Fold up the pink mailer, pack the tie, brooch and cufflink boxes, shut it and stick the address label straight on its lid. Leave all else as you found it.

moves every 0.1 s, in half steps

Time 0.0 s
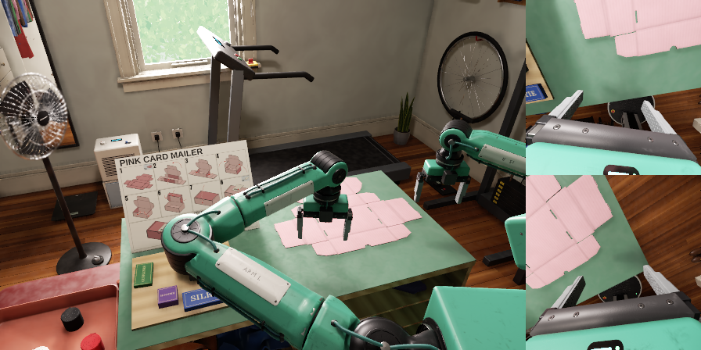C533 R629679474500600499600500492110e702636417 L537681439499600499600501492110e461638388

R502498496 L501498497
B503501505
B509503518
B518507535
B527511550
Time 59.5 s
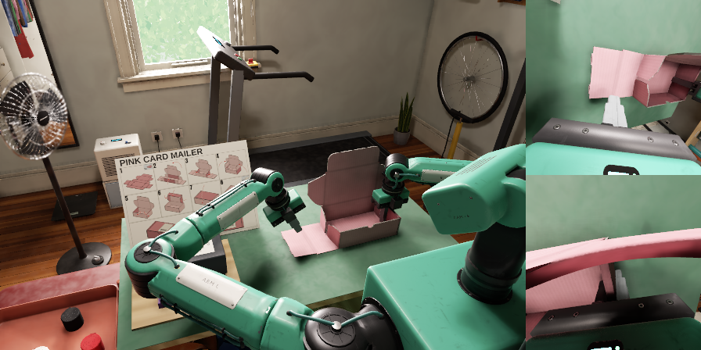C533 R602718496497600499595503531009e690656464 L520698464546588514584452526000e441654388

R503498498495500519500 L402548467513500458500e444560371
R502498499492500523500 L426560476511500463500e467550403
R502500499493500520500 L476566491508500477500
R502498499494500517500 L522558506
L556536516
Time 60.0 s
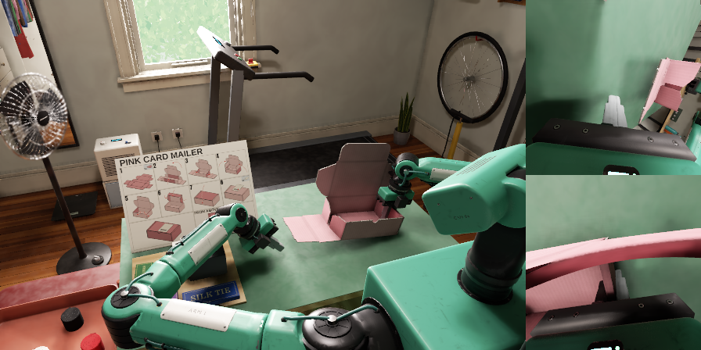C533 R602717496481598494593520530009e696659460 L512713462564574520571433522000e433666368

L565512520500500500500
R501500497502500496500 L565492520
R501500497505500488500 L561480522
R499500498505500481500 L553470525498500504500
R499500498507500480500 L547464526498500508500
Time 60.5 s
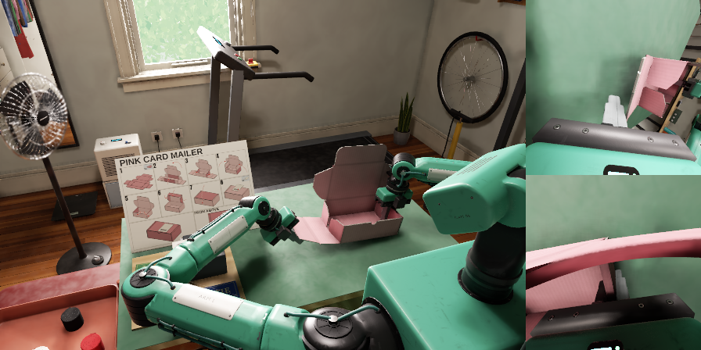C533 R602718496490599497595510531009e694658462 L527709468563576519572434523000e438667381

R499500498507500480500 L541460527496500514500e530466564
R501502497506500483500 L538458526496500516500e534458566
R501510497 L531464521496500516500
R501518497501498495500 L523474512496500514500
R501520497 L513484506498500508500
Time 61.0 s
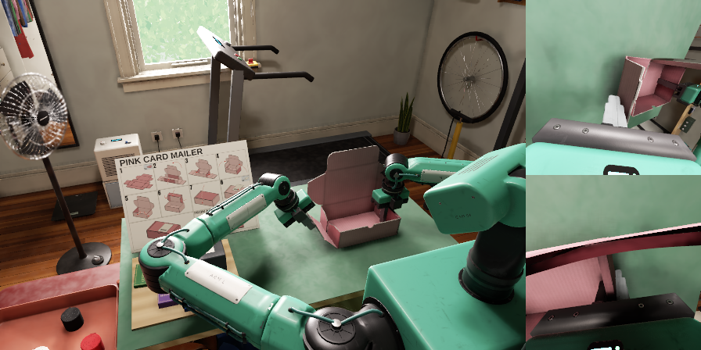C533 R602718496499600500595501530009e689656464 L534701473553583516579444525000e445658394

L504494502
hold
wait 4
L502498499
hold
hold
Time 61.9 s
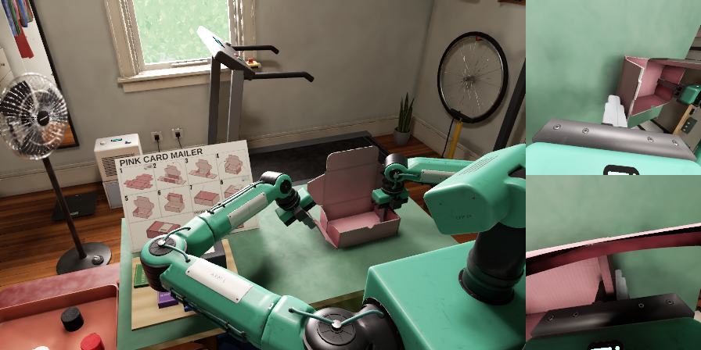C533 R602718496500600500595500530009e689656464 L535701474552584516580445525000e446657395

hold
L517492509497500511500
L530486520494500522500
L540484525493500527500
L536488523492500526500
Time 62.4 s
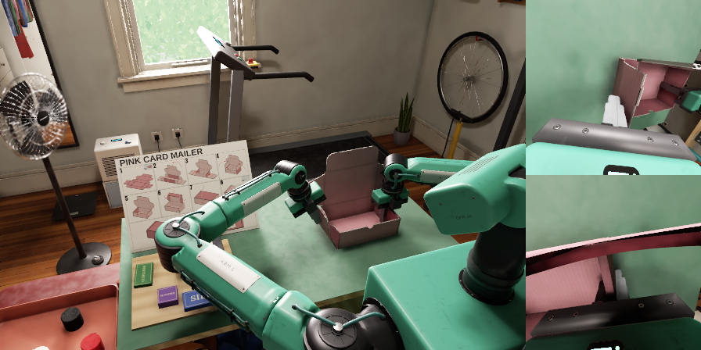C533 R602718496500600500595500530009e689656464 L541698477540591512587458527000e452652404

L535490517492500523500
L533494513495500519500
L532496511496498516500
L531498510496498516500e547472537
L531500510496500514500
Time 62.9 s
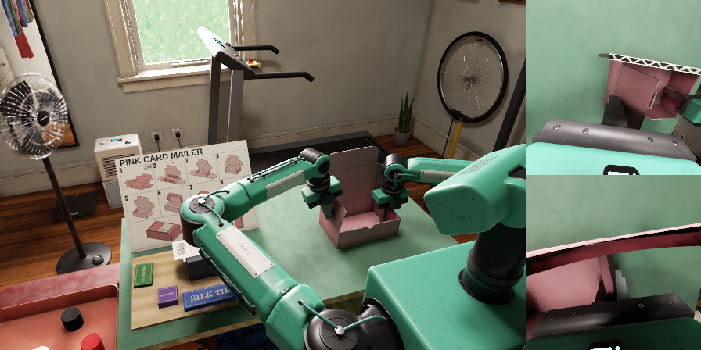C533 R602718496500600500595500530009e689656464 L548697480524597508592475529000e464644415

L530502508496502514500
L530508508496500514500
L530512508496500514500
L526516506496500516500
L519518505493500520500
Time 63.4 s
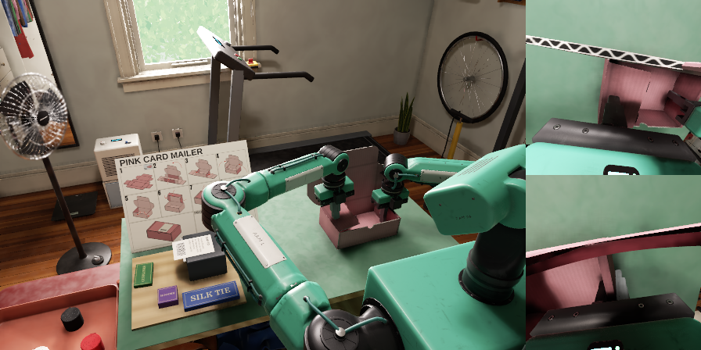C533 R602718496500600500595500530009e689656464 L554699482510599503595490530000e475641422

L510512501491500528500
L502508499488502535510
L494506497490502534500
L487506494491500528526
L482508492496500514500
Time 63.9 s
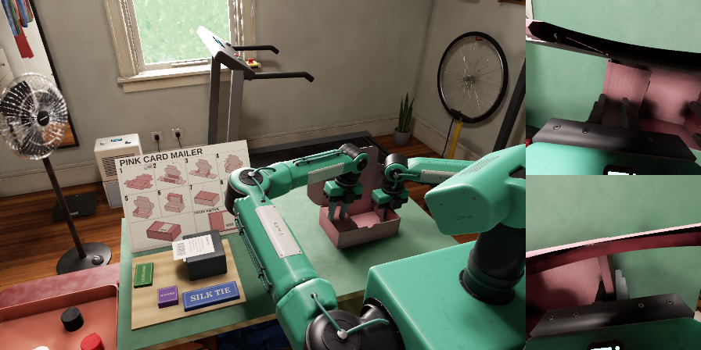C533 R602718496500600500595500530009e689656464 L553700482483598495594518529029e489636429

L483514494500500500518e484502493
L488524495503500489500e474514492
L494530497504500486503e472522491
L496536498504500486500
L497540499504500486496
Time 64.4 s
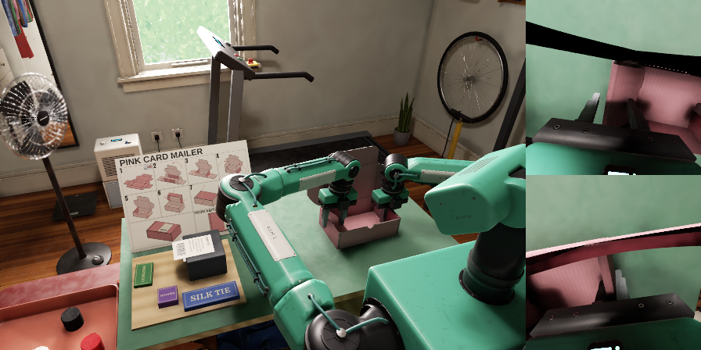C533 R602718496500600500595500530009e689656464 L551707481492600498595508530051e484639427

L495542499504500486500
L492538498504500486492
L492534498
L494526497501500495488
L496510498
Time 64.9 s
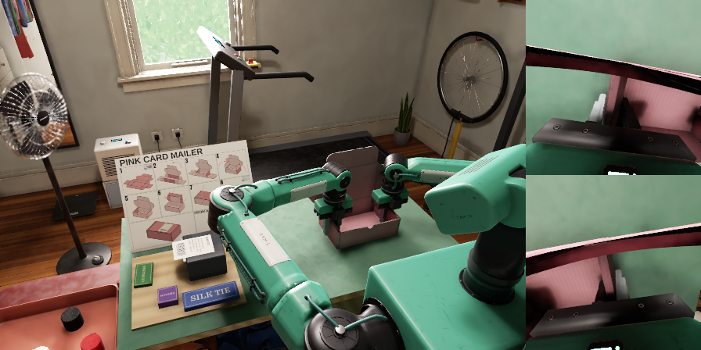C533 R602718496500600500595500531009e689656464 L551714481501600501596498530029e478645425

L489502497499500503471
L489500497
L492500498
hold
hold
hold
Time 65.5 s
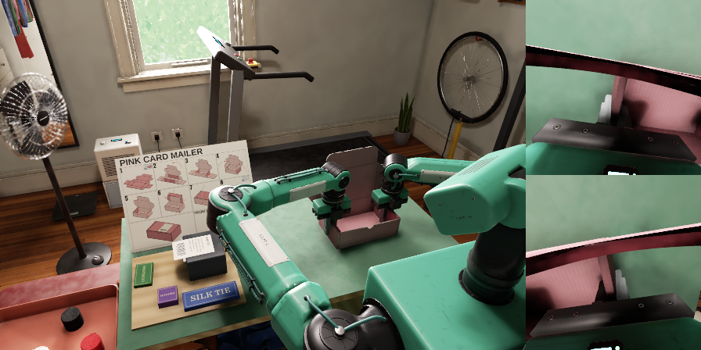C533 R602718496500600500595500531009e689656464 L549714481499600500595501530008e478645425

L501506502501500497506
L501512502
L501518502
L501522502
L501526502
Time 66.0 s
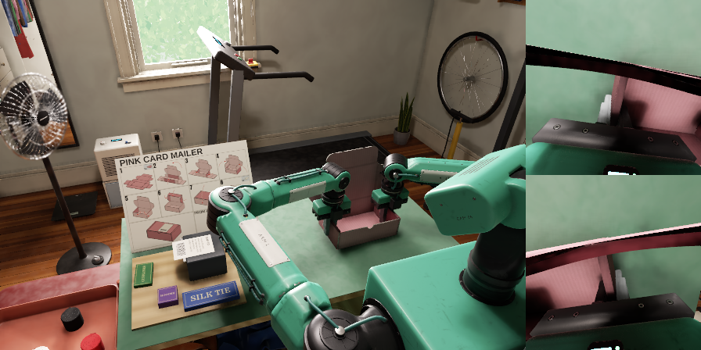C533 R602718496500600500595500531009e689656464 L549714481499600500595501530009e478646425

L500528500
R503520498 L500528500499500498506e505512504
L502526499
L502520499
L502514499
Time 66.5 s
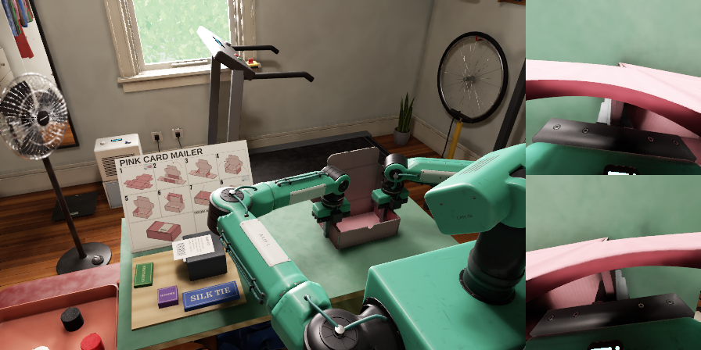C533 R602718496500600500595500531009e689656464 L549717481499600500595501530009e478646425

hold
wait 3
R502510499 L502508499500500500490
R500502500 L502502499
R500500500
R500496500500500500510 L502498499500500500510
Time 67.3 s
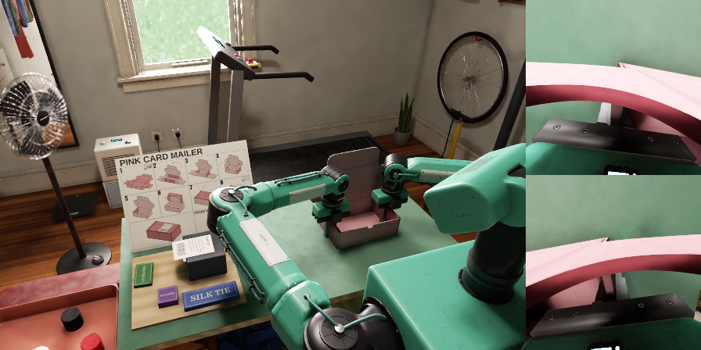C533 R602718496500600500595500531009e689656464 L549717481499600500595501530009e478646425

R502476496500500500508 L501476497500500500508
R503450494500500500507 L501450495500500500516
R506424490 L498418489
R511412487498500501510 L492404479e490450487
R532412484496500509500 L473404458499502498500e467450471
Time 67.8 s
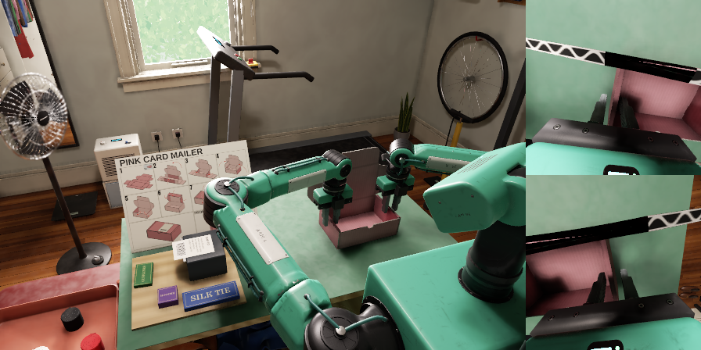C533 R604702495498600500595502531028e691651463 L549700479499600500595501530025e477639423

R556422481494500517500 L450418437499504498514e439458450
R583444480492500523500 L423446422500516500500e418478434
R593462481490500527500 L405470416500530500515e408494421
R579478484491500524500 L390490418500542500500e404510410
R554486490494500517500 L385500421500552500509e410516404
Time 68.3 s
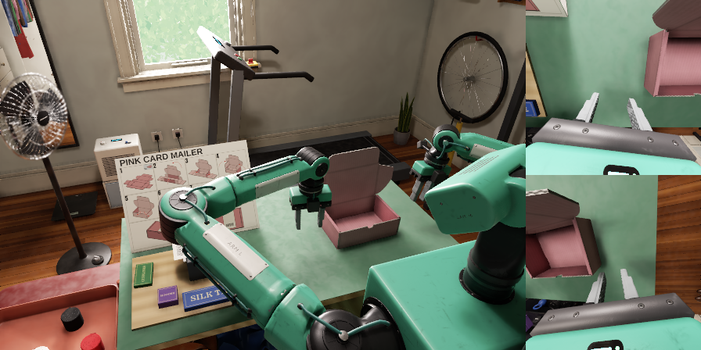C533 R624690491478597493593523530028e713650449 L527690459500600501600500507062e456633405

R526494492496500509500 L381506426498558501500e417522400
L382508427498560501506e423528394
L380510428499562503500e429528386
L380510428501564502505e440524380
L383510429501566502500
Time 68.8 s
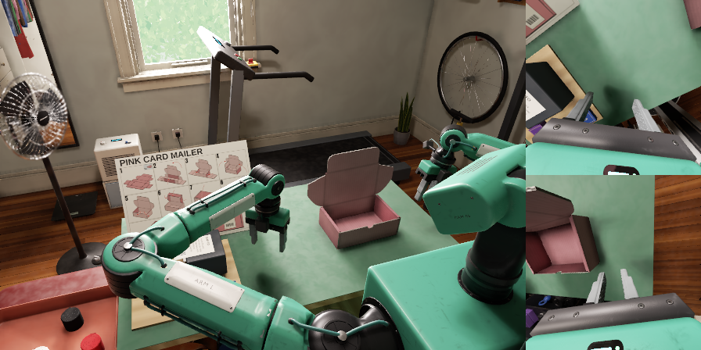C533 R626690491475597492592526529028e717651445 L497692441500600501588500453074e436639375

L383510429499566503505
L383510429499564503500
L384510431499564503505
L384510431499564503500
L390510434499562503508e495518392
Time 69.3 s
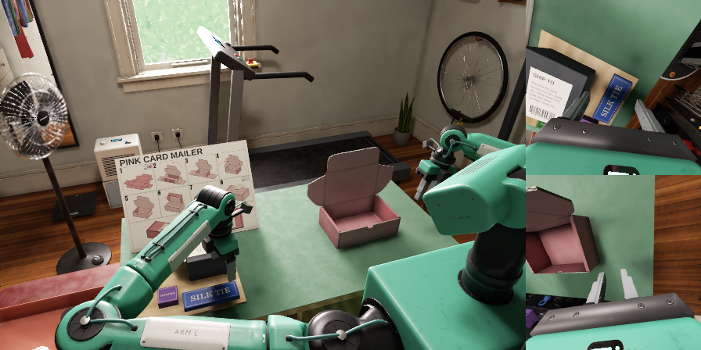C533 R625690491475597492592526529028e717651446 L467695423500600500548500412092e428647342

L412508447498550501500
L440504463498534501500
L471502482501518502500
L492498493501506502500
hold
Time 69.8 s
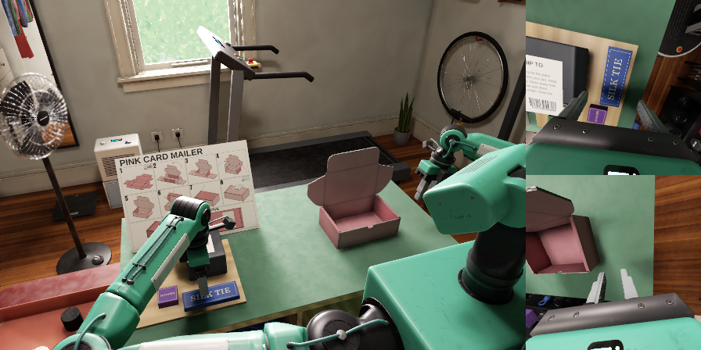C533 R625690491475597492592526529028e717651446 L456696416500600500528500404092e428649328

hold
hold
hold
R503498498
R505498497
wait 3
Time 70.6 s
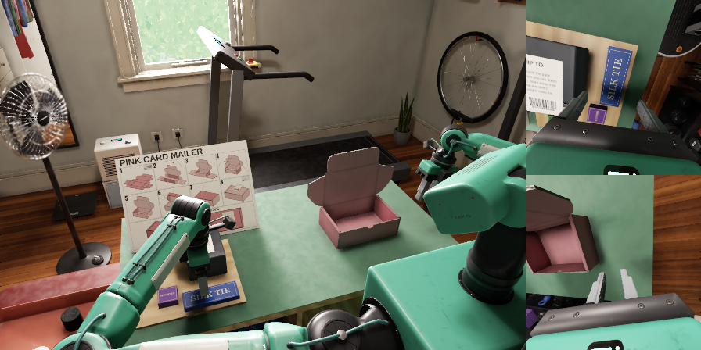C533 R626690490475597492592526529028e717651445 L456695416500600500529500404092e428649328

L509518499
L518540503500502500495
L523556503
L522560506500502500492
L515558503
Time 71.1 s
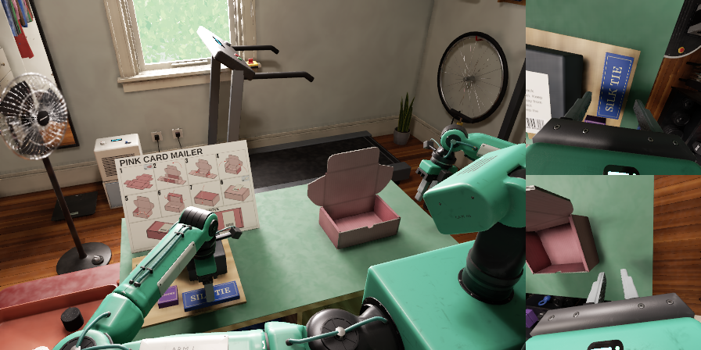C533 R626690490475597492592526529028e717651445 L460706417500600500527500404079e428651331

L510550501502502499496
L503538498
L501528497500500500500
L501514497
hold
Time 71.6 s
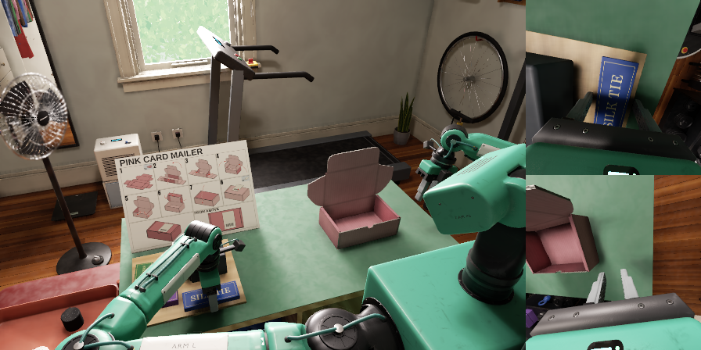C533 R626690490475597492592526529028e717651445 L461716418500600500527500404075e428652332

hold
L502498499500500500460
L502498499500500500460
L501498497500500500460
L501498497500500500460
L499498498500500500490
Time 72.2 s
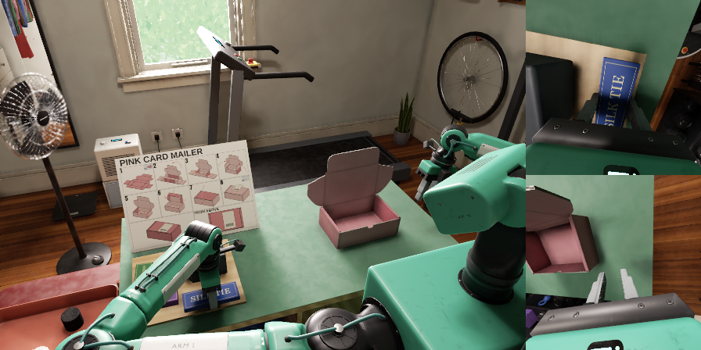C533 R626690490475597492592526529028e717651445 L461715418500600500527500404054e428652332

L500498500500500500490
L502498499500500500490
hold
hold
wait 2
L501480497
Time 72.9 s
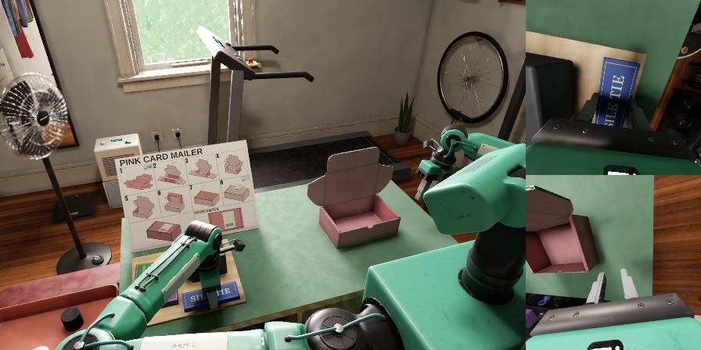C533 R626690490475597492592526529028e717651445 L461715418500600499527499404054e428652332

L501456497
L502426499
L511406503e501478513
L539408519
L570426538
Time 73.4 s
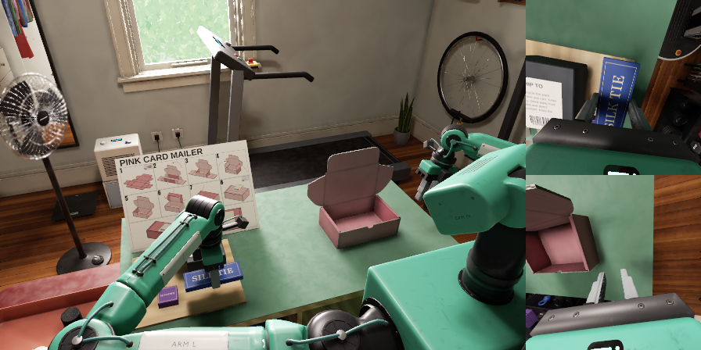C533 R626690490475597492592526529028e717651445 L466696420500600500527500404054e428648334

L595452552500498500500
L606468559e514470619
L614482561e521468624
L617490562e530472628
L617494562e540478629
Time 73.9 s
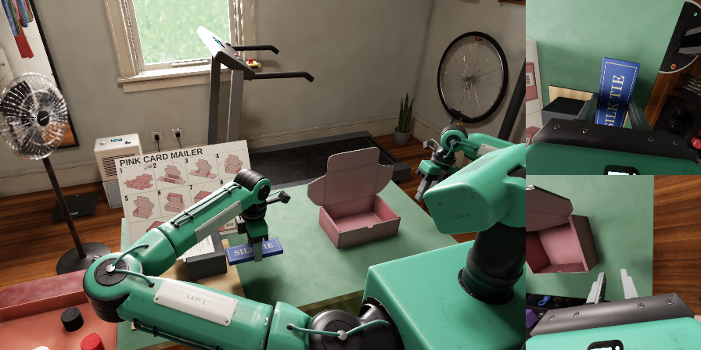C533 R626690490476597492592526529028e717651445 L494690437499600500528500404054e432641364

L618496564501498497500e551478628
L616496565
L616496565
L615496563500498500500
R501498497 L611498560e580490606
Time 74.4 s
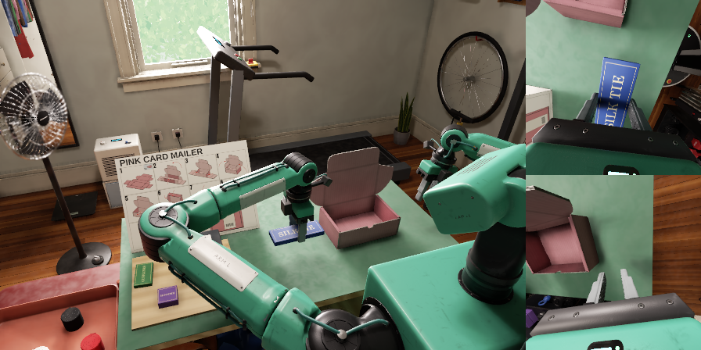C533 R626690491475597492592526529028e717651445 L524689454499600499530500405054e448636396

L609498561e583488595
L605498562e588492588
L603500563e590496580
L602502564e593500573
L599504563e596504567
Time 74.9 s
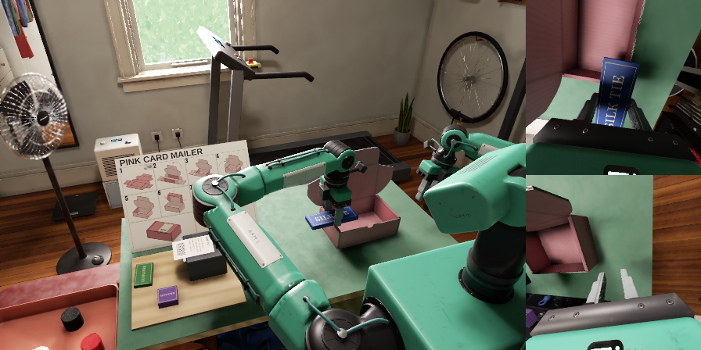C533 R626690491475597492592526529028e717651445 L551690471499600499530500405054e471634419

L593504562502498499500e597508560
L590508564e597510552
L583512560e596514546
L570528549e584524537
L552544537e561532525
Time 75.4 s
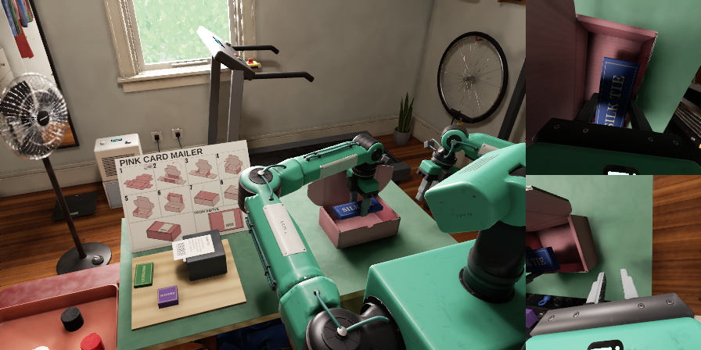C533 R627690491475597492592526529028e717651445 L573695486499600500531500405054e496637432

L525560520e535538517
L504566507e512540509
L494562501e503536505
L495554499e502528503
L499546498
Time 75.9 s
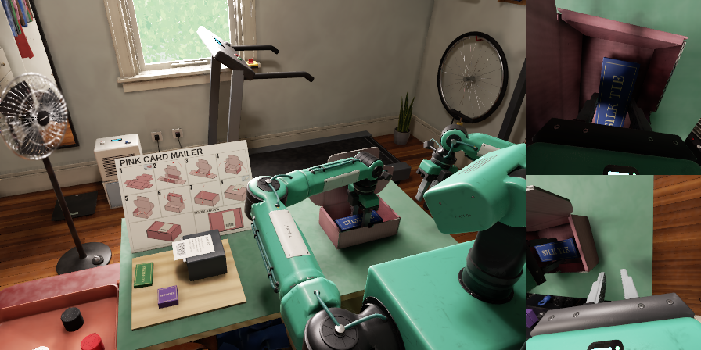C533 R626690491475597492592526529028e717651445 L575710488499600500531500405054e500645434

L499538498
L498528497
L498518497
L499508498
hold
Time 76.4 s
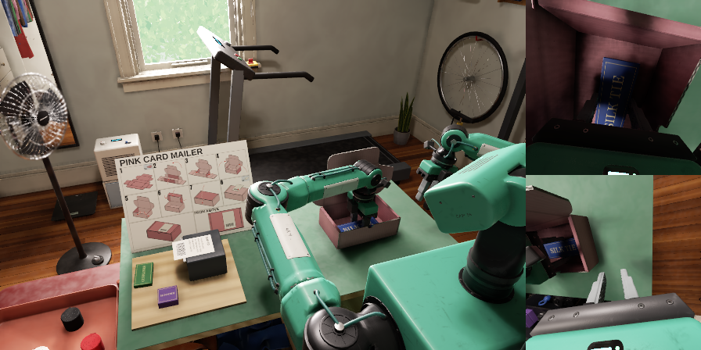C533 R626690490475597492592526529028e717651445 L575716488499600500531500405054e500649434

hold
hold
hold
hold
L495496496
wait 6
L498494497499500498510
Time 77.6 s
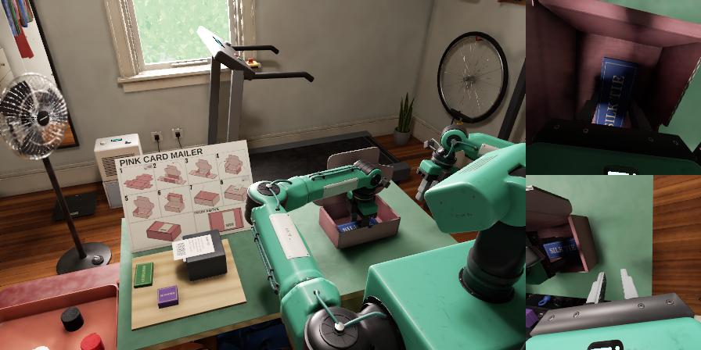C533 R626690491475597492592526529028e717651445 L575716488499600500531500405054e500649434

L498472497499500498509
L498442497
L497412495e501456497
L491396489e493446492
L462404471e460446479
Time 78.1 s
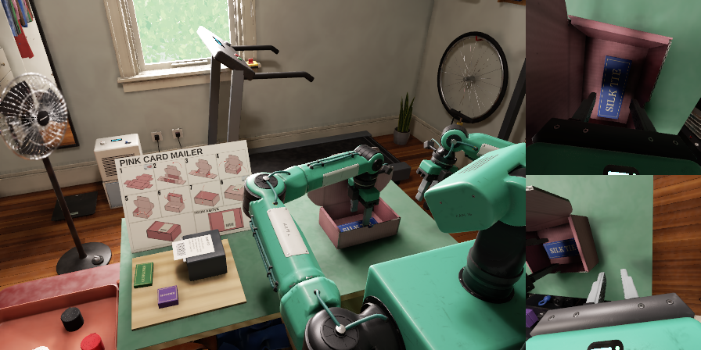C533 R626690491475597492592526529028e717651445 L574700487500600500531500405063e498641433

L431428448
L400458431500500500500
L385480425500502500504
L378492425e384498431
L376498429e388500422
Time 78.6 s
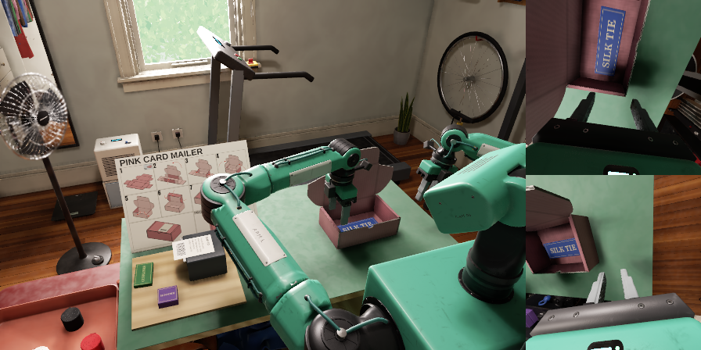C533 R626690490475597492592526529028e717651445 L550690471501600501530500405067e473635420

L373500432e396504417
L372502435498502501505e399514409
L370504439e406514402
L368506440e415516397
L367506443501502502500e424518392
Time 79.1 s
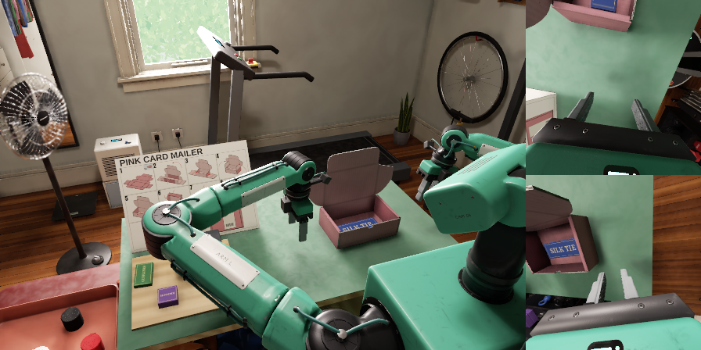C533 R626690490475597492592526529028e717651445 L518690455501600500529500404072e447637395

L367506443501502502505e428522384
L368508444498502501500e441520386
L368508444498502501500e449522384
L369508446e460522387
L369506446501502502505e469518386
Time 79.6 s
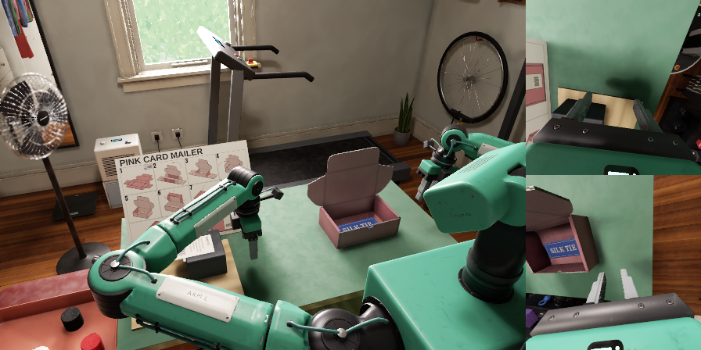C533 R626690490475597492592526529028e717650445 L484692441501600500527500404077e431642364

L371508445
L371504445499502503500
L371506445498502501500
L369506446500502500506
L370506448501502502500
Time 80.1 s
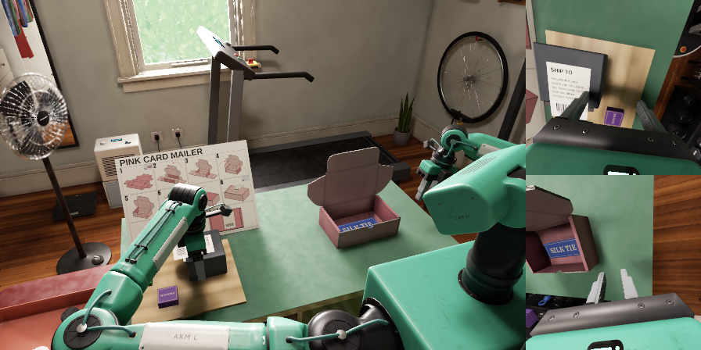C533 R626690490475597492592526529028e717651445 L450695427501600500525500403088e428648337

L378506448499502503504
L404504458
L435500471
L467500487
hold
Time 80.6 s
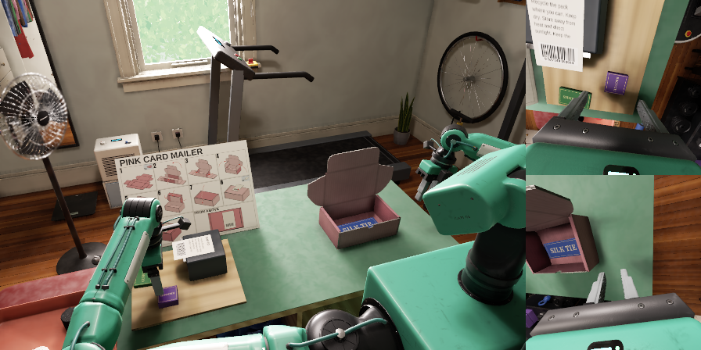C533 R626690490475597492592526529028e717651445 L428696417501600500524500403092e428651325

L502498499
hold
hold
hold
L503498498
L504498500
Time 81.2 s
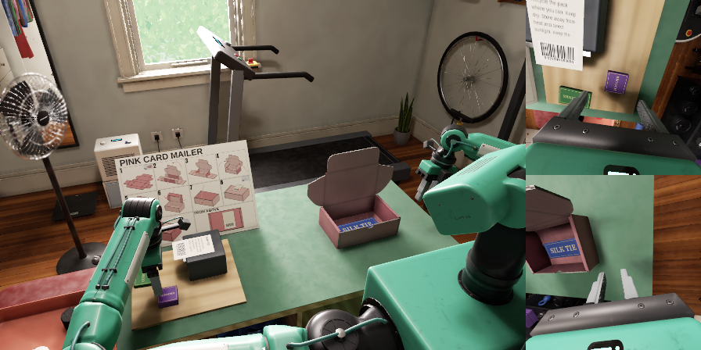C533 R626690490475597492592526529028e717651445 L428696417500600500524500403092e428651325

hold
hold
hold
L510518497500502500500
L516540495500502500493
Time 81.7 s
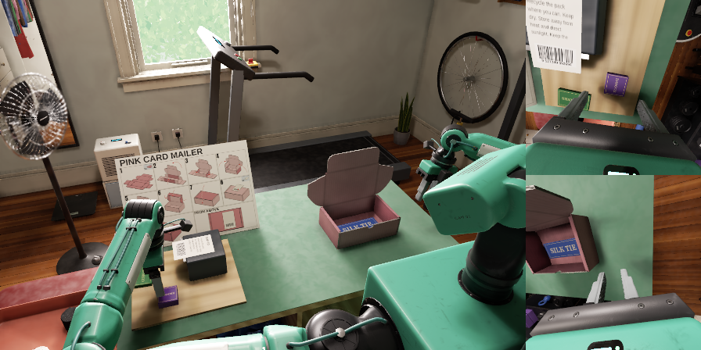C533 R626690490475597492592526529028e717651445 L430699417500600500524500403092e428651325

L518554494
L517558497500502500484
L512556497
L508550498500502500496
L503536498
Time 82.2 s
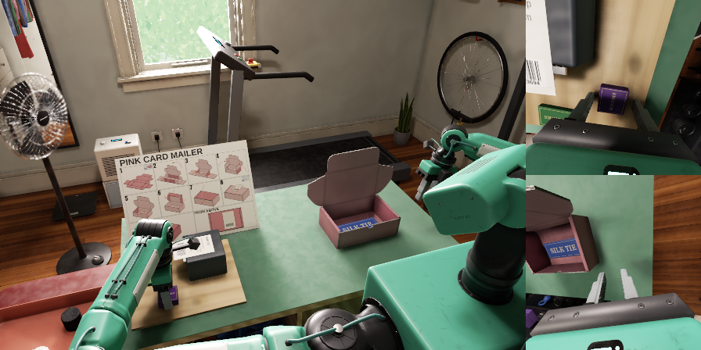C533 R626690490475597492592526529028e717651445 L432712417500600499523499403071e428653324

L502526499503500501500e499498503
Le499496503
hold
L502498499
L502498499500500500460
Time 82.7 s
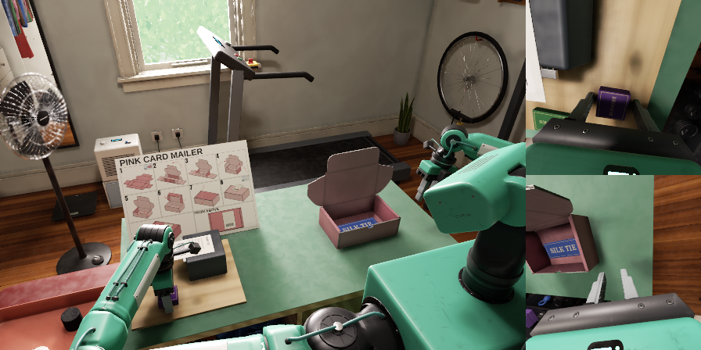C533 R626690490475597492592526529028e717650445 L432716417500600500523500403071e428653324

L502498499500500500460
L502498499500500500460
L502498499500500500460
L502498499500500500490
L501498497500500500490
L501498497500500500490
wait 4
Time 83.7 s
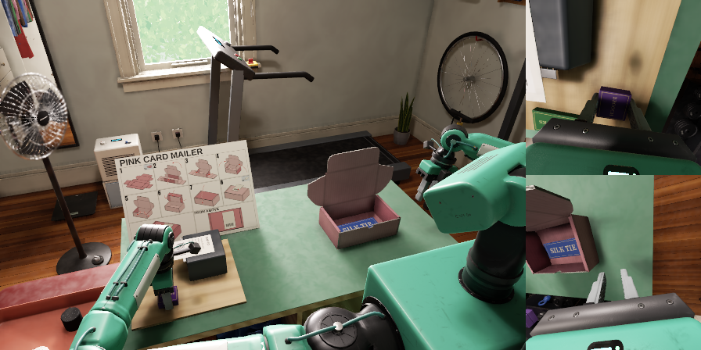C533 R626690490475597492592526529028e717650445 L432716417500600500523500403051e428653324

L502480499
L502456499
L504424500
L513404502
L543408514
